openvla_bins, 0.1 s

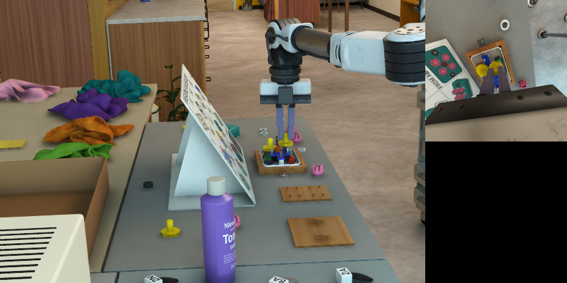R 165 -19 1524, 4 96 29, 100 -1 -10, 10. Base. Camera 497, -4 -96 -29

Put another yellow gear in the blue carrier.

128 130 129 128 128 128 18 128 128 128
